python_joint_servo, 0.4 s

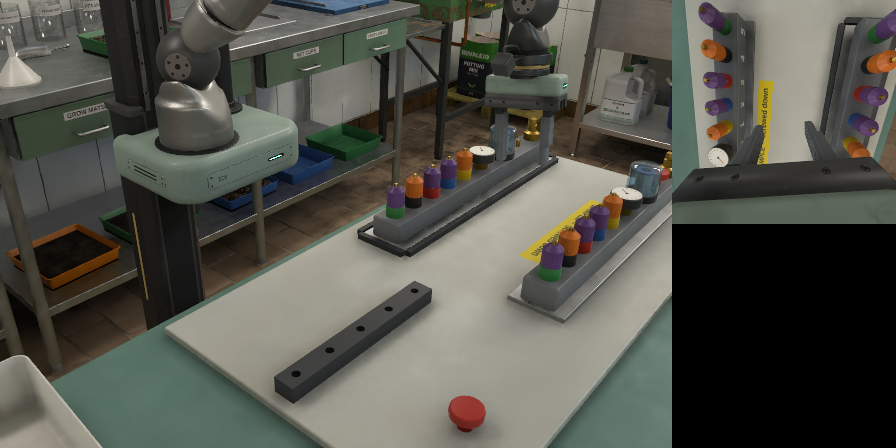R joints -33 41 -24 77 9 59 91, 650 168 146, 14 -10 -98, -98 -18 -12, 55. Torso joints 529. Camera 1079 -722 542, -59 65 -48, 74 68 0
arm.servo_j([-0.571, 0.717, -0.411, 1.342, 0.150, 1.021, 1.594])
arm.gripper.move(0.055)
torso.move(0.529)

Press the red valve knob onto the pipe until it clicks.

arm.servo_j([-0.405, 0.740, -0.384, 1.321, 0.104, 0.946, 1.294])
